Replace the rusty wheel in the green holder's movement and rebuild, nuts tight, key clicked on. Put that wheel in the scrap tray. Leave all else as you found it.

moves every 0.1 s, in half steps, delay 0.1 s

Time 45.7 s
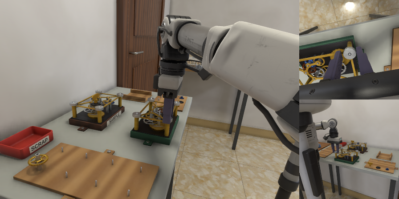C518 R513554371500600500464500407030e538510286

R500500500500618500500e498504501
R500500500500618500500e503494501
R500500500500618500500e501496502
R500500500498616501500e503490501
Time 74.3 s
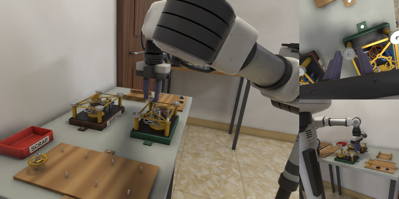C518 R502554413500600500589500454031e511496324

R500500500500614500500e486542500
R500500500500616500500
R500500500500616500500
R500500500498618501500
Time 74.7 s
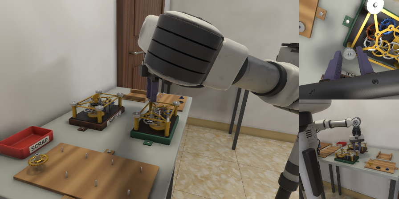C518 R502554413500600500526500403031e509503324

R500500500498618501500e489538505
R500500500500618500500
R500500500500616500500e500502500
R500500500500616500500
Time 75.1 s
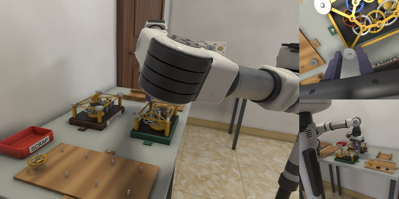C518 R501554413500600500443500418031e506511325

R500500500500618500500e498508501
R500502500500618500500e503490498
R500500500498618501500
R500498500498618501500e498504501
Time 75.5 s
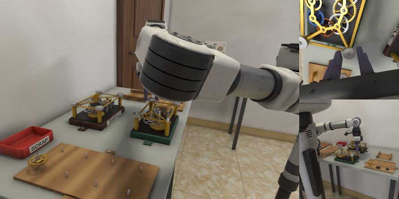C518 R501554413500600500400500491031e507510324

R498500501499618498500e500498500
R500502500499616498500
R500500500500616500500e500500500
R500500500500618500500e502494496
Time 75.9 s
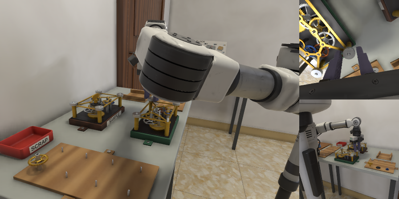C518 R502554413500600500429500571031e507510325

R500500500500618500500
R500500500500618500500e498508501
R500500500500618500500e503490498
R500500500498616501500
